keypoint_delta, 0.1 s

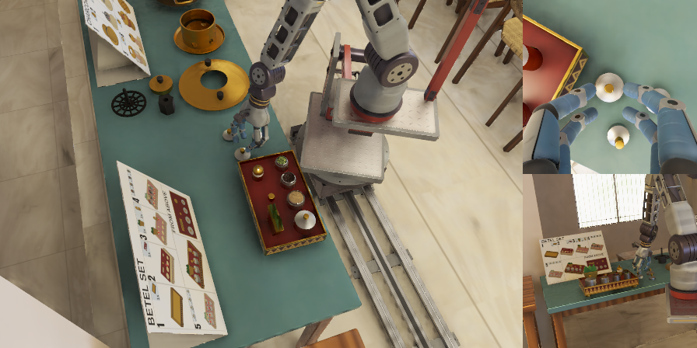R -15 1046 788, -23 94 -24, -73 0 68, 33, tips 18 -24 146, 18 25 147, -18 25 147, -18 -25 146. Base. Camera 1105, 3 84 54, 100 -3 0

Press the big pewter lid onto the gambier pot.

R501521501496500504505500495t500503500i500496499m500496499r500504499 B500500500
